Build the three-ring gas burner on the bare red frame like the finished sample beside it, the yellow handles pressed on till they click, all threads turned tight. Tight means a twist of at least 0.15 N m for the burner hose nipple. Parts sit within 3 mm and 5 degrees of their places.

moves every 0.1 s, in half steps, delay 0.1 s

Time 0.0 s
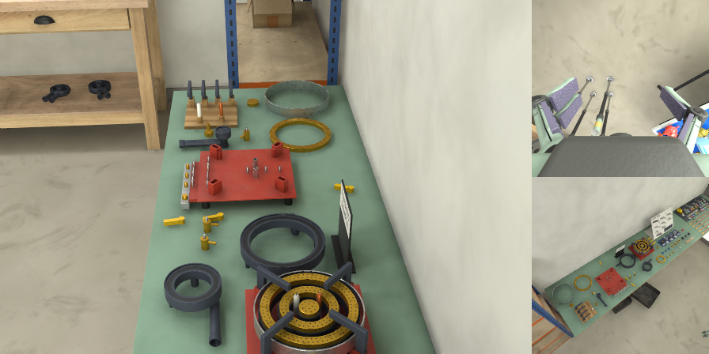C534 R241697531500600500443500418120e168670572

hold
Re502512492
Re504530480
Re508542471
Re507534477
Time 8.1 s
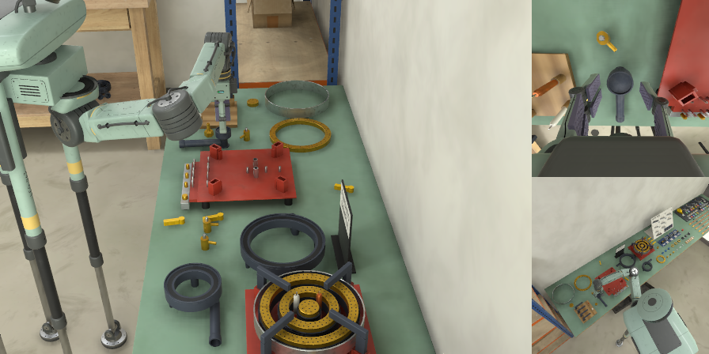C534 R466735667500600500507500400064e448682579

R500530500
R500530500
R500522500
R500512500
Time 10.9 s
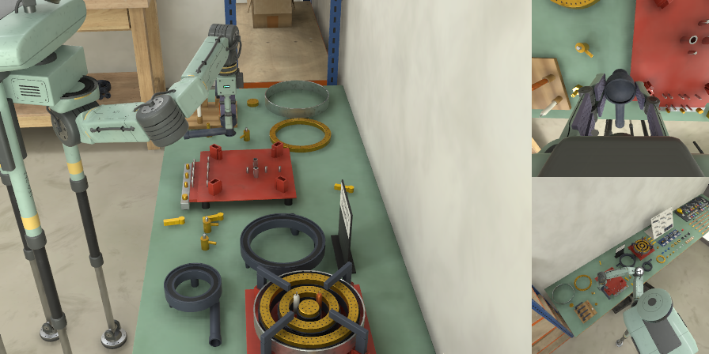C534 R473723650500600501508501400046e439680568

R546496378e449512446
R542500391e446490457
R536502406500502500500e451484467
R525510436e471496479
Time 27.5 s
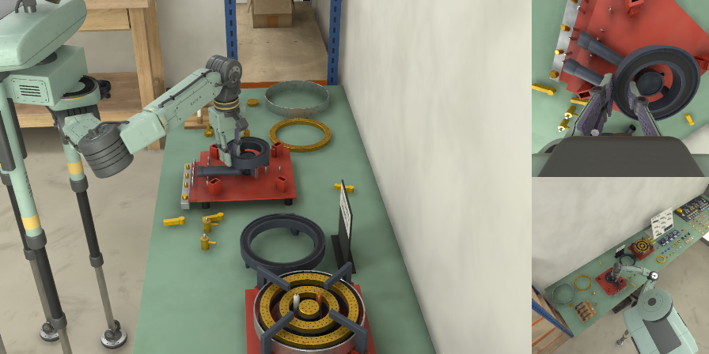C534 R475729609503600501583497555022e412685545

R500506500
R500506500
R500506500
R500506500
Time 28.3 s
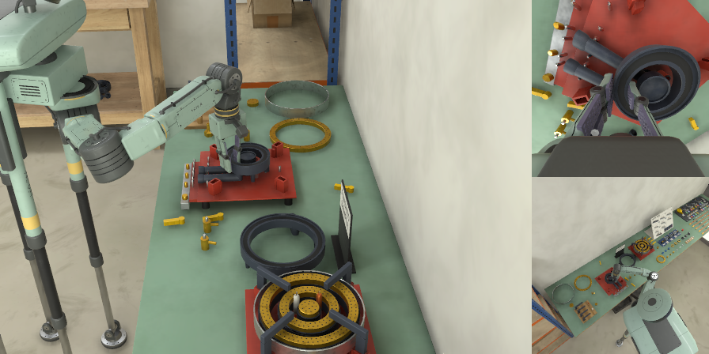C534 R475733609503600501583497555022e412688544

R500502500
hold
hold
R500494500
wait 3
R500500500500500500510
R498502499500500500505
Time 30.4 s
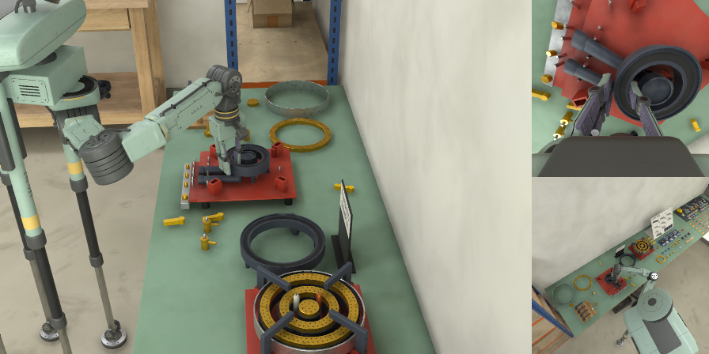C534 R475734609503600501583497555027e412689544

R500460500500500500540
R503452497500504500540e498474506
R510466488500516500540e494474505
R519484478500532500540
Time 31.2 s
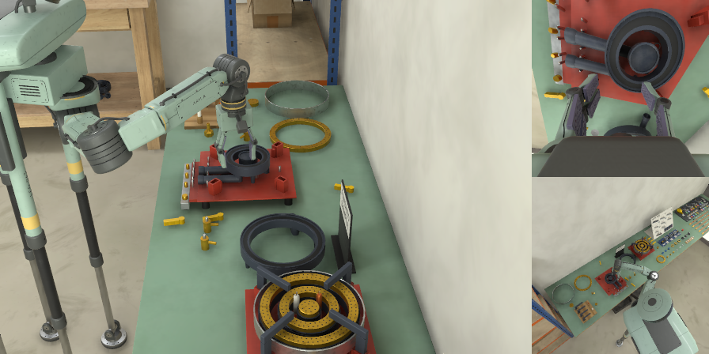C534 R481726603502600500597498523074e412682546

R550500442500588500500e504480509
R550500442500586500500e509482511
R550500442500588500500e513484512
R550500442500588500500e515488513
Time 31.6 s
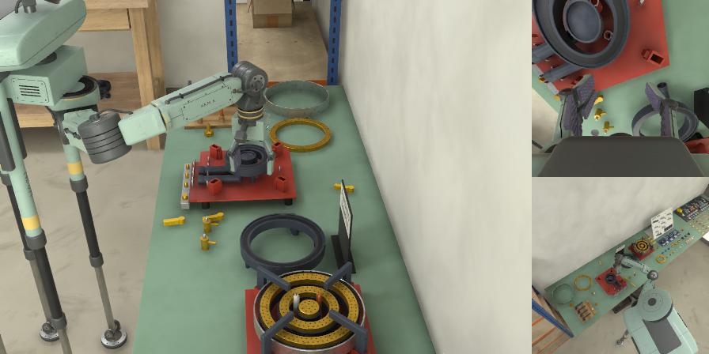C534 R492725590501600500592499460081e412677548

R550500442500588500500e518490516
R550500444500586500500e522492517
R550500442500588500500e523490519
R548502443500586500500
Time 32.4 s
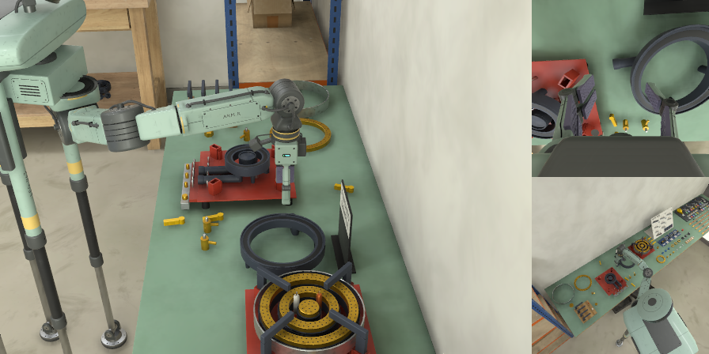C534 R512727567500600500495500400081e423676555

R509544492498514499500e502510499
R502526499
R500512500
hold
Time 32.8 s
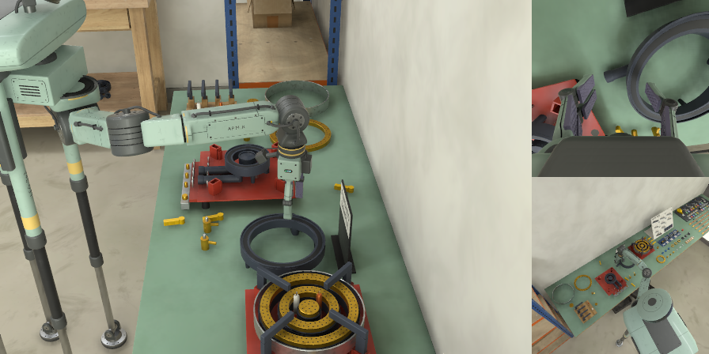C534 R514736565500600500480500402081e424679554

hold
hold
hold
R499506502
R499512502502500501500
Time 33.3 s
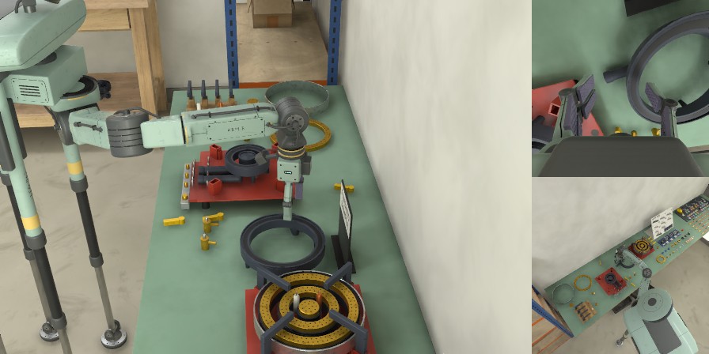C534 R514736564500600500481500402081e424680554

R500524500
R500534500
R500540500
R500540500
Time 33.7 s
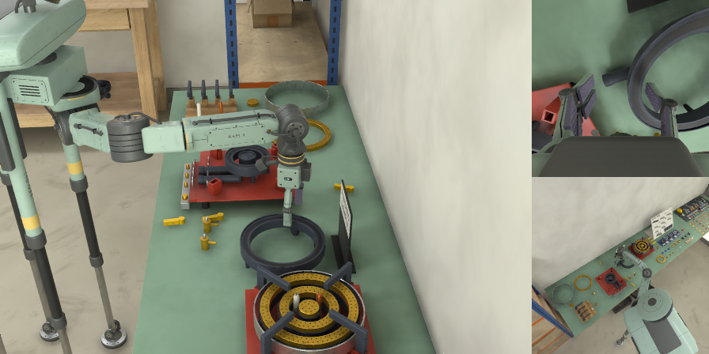C534 R514742565500600501481501402081e424682553

R500530500
R500520500
R500508500
hold
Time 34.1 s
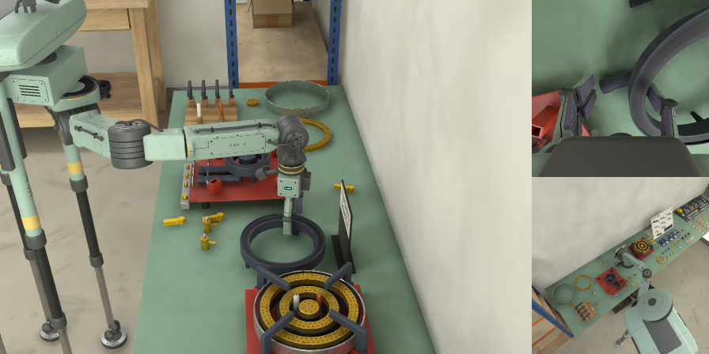C534 R514747565500600501481501402081e424686552

hold
R500498500500500500460
R500500500500500500460
R500500500500500500460
R500500500500500500460
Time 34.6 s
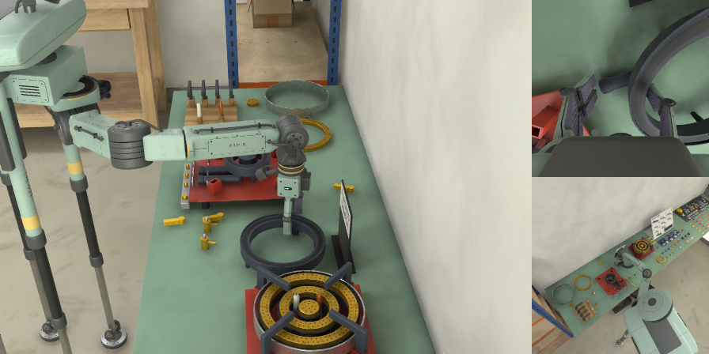C534 R514747565500600501481501402075e424686552

R500500500500500500460
R500500500500500500490
R500500500500500500490
R500500500500500500490
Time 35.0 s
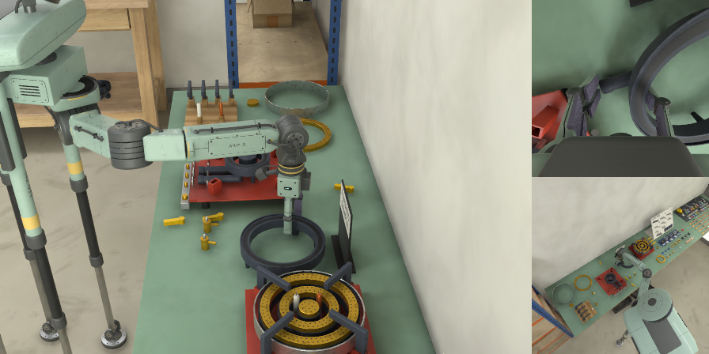C534 R514747565500600501481501402068e424686552

hold
hold
R500498500
R500494500
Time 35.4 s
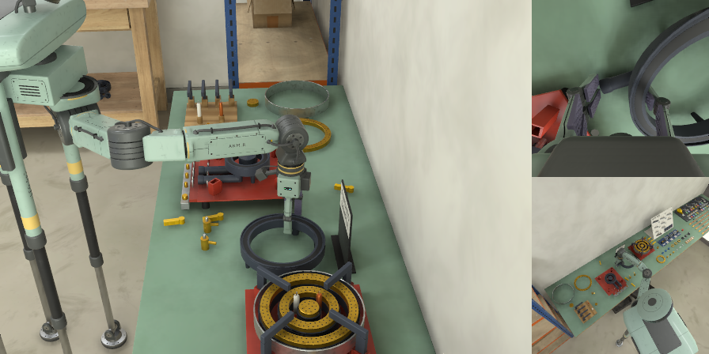C534 R514747565500600501481501402068e424686552

R500484500e500482506
R500470500e502478509
R498452501e502476509
R494442505494498500500e501470511
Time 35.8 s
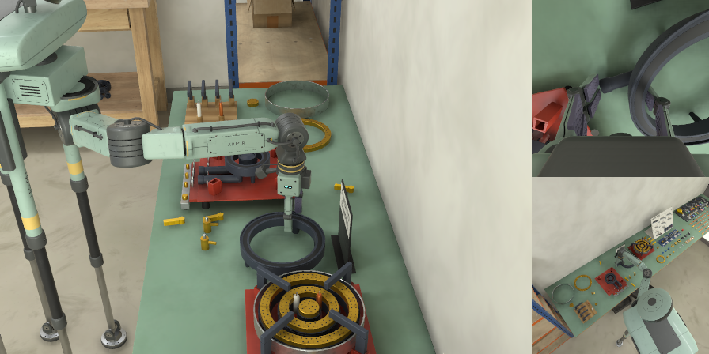C534 R514745565501600504481504402067e424684552

R485438516491490502500e493460510
R473434529489480501500e485456508
R455426547491466502500e475458501
R443426560491456502500e471478492
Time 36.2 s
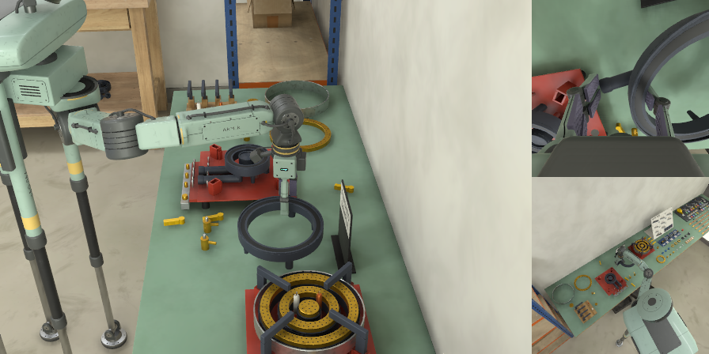C534 R510733569501600503491504400067e421679552

R436434571491452502500e470484489
R432444574494450500500e471478493
R430454575494448500500e470474495
R429464577492446500500e474478497
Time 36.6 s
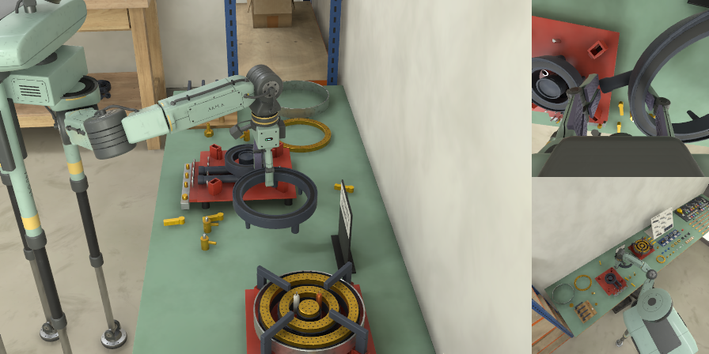C534 R497722584500600504527503404067e415676549

R432478576492448498500e480484496
R431486578494448498500e484490497
R431492578494448498500e488490499
R431492578493448496500e494494500
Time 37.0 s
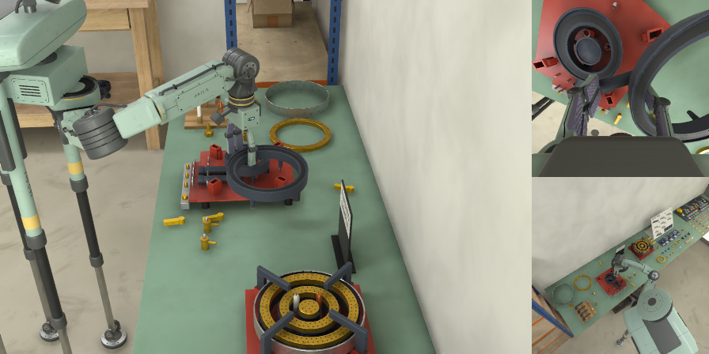C534 R482719599499600503561503421067e410675548

R432492576493448496500e498496499
R430492575495448494500e503498503
R435494573495450494500e509496505
R443496567495456494500e512494508
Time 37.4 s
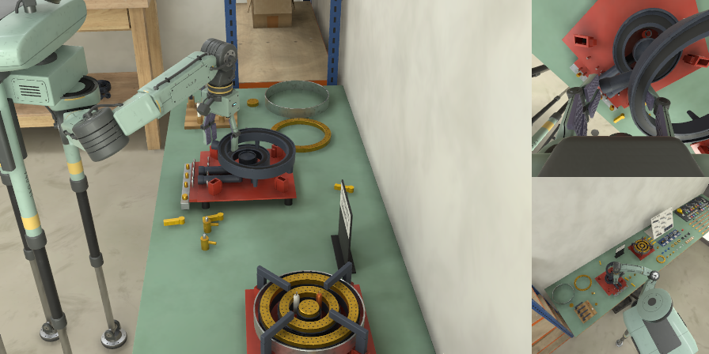C534 R468719615498600501586502449067e410676547

R455502554497466495500e513498506
R471512535498478493500e506502502
R484522518498488491500e501510496
R493530508e499512496
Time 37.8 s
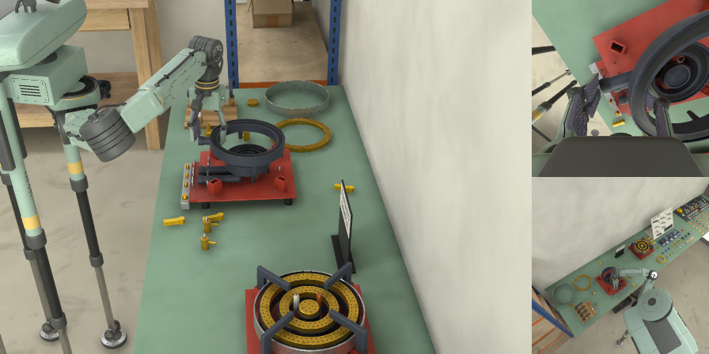C534 R460722624497600501595503470067e413677549

R499530502e497510495
R500524500e495506494
R500512500e495502496
R500502500e494496498
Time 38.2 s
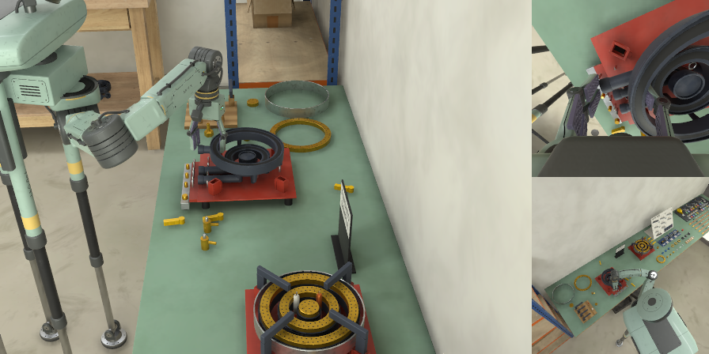C534 R459729625497600501596503470067e414680548

Re494496498
hold
R500492500496500491500
R500492500495500488500
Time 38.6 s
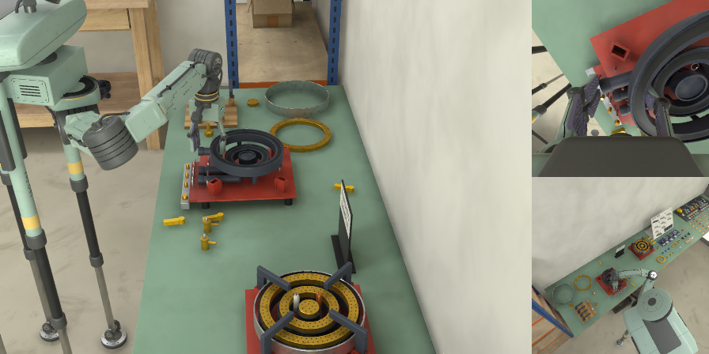C534 R459730625497600501595503470067e415681547

hold
R500490500497500489500
hold
R500492500
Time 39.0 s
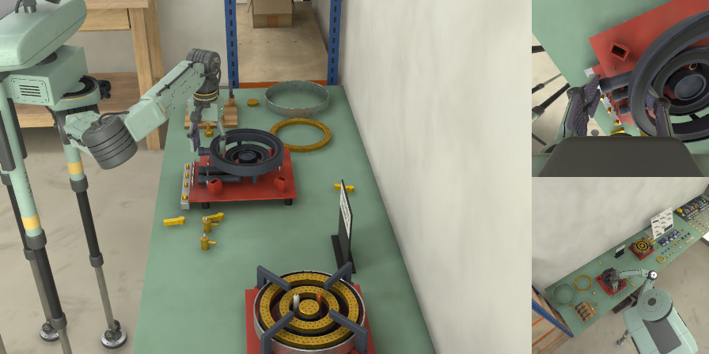C534 R459730625500600500596500470067e414681547

R500492500496500491500
Re496494501
R500492500497498489500e494494500
R500494500498496487500e490496497
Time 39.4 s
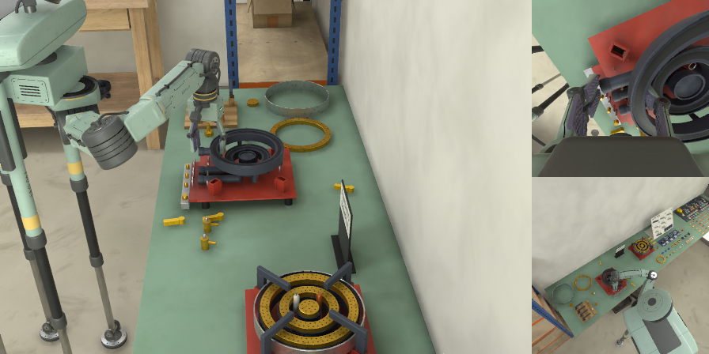C534 R459730625500600500596500471067e414681547

R499494498498496487500e488496497
R499494498497496489500e490496497
Re492494498
R500496500e494494498
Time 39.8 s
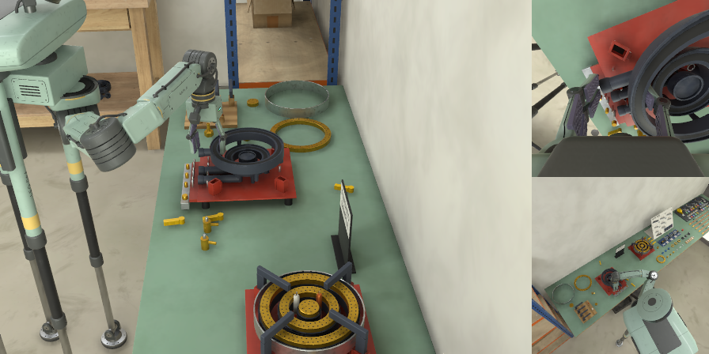C534 R459730625503600500596497474067e413682547

R500500500498500491500e492496498
R500504500e492498498
R500504500e494498498
R500502500e496496501
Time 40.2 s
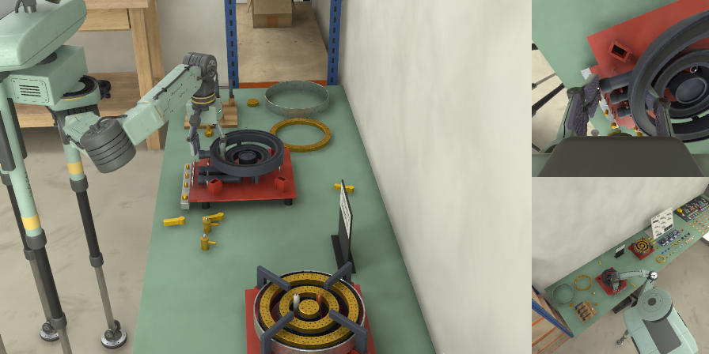C534 R459732625503600500596497474067e413682546

R500502500e494498498
R500504500e494498498
R500504500e496500499
R500504500e496500499
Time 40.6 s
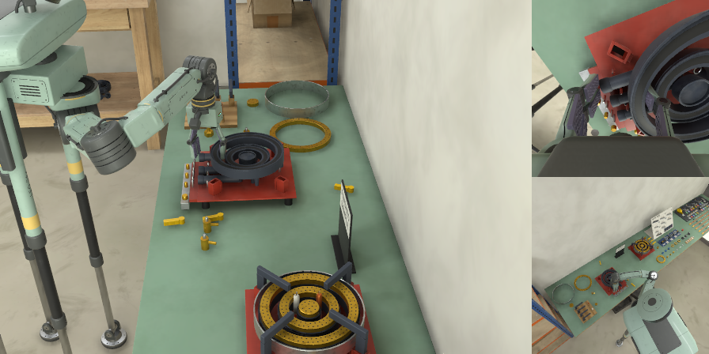C534 R459735625504600500596496473067e413683546

R500504500e498498501
R501506498e498498501
R501506498e499500502
R502508499e501502502
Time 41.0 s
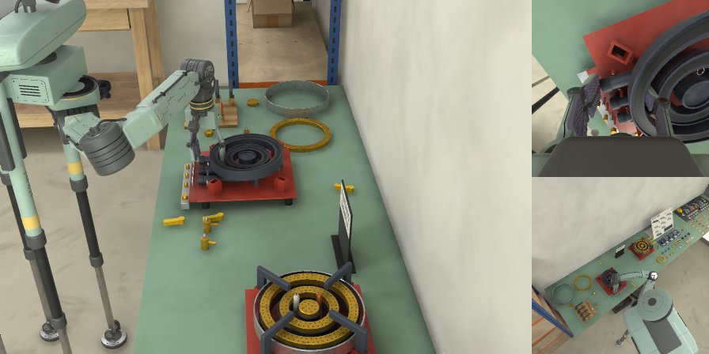C534 R459737625506600499596494474067e413684546

R502506501e503502503
R500492500498500491500
R500490500497500489500
hold
